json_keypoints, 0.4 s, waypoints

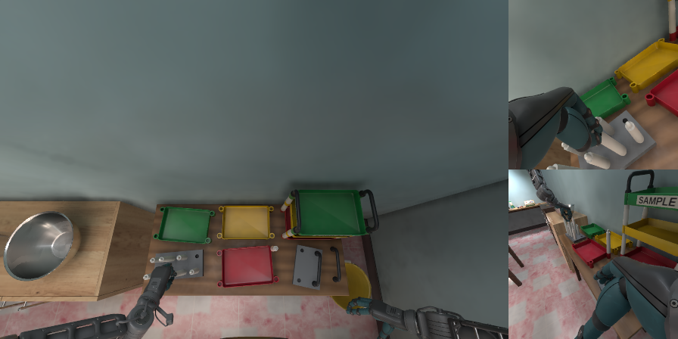R -22 -381 214, -50 36 -78, 69 71 -11, 96, tips 15 -12 123, 21 106 124, 4 106 125, -13 107 122. L 125 318 175, 0 0 -100, -100 0 0, 1, tips 15 -36 124, 23 -49 125, 6 -55 125, -10 -40 63. Base. Head 0 69. Camera 216 0 1078, 36 0 -93, 0 -100 0
{"right": {"points": [38.4, -424.9, 308.5, -62.0, -422.8, 220.9, 18.2, -339.9, 207.8], "thumb": [15.0, -12.1, 123.1], "index": [21.1, 105.7, 124.2], "middle": [4.0, 106.4, 125.3], "ring": [-12.5, 106.7, 121.6]}, "left": {"points": [124.9, 317.8, 295.4, 114.3, 317.7, 175.4, 135.1, 317.7, 175.4], "thumb": [14.6, -36.5, 124.2], "index": [23.3, -49.4, 125.4], "middle": [6.4, -55.4, 125.3], "ring": [-9.9, -40.2, 62.8]}, "base": [0.0, 0.0, 0.000], "head": [0.001, 1.200]}

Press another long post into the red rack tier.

{"right": {"points": [38.2, -424.4, 308.5, -62.2, -422.3, 220.9, 17.9, -339.5, 207.8], "thumb": [14.9, -12.0, 123.1], "index": [21.1, 105.6, 124.3], "middle": [3.9, 106.3, 125.3], "ring": [-12.6, 106.7, 121.6]}, "left": {"points": [124.2, 307.8, 380.5, 113.9, 307.7, 260.5, 133.9, 307.7, 260.5], "thumb": [16.5, -45.3, 121.7], "index": [23.2, -48.5, 124.7], "middle": [6.2, -50.8, 123.2], "ring": [-9.9, -40.8, 58.3]}, "head": [-0.002, 1.200]}
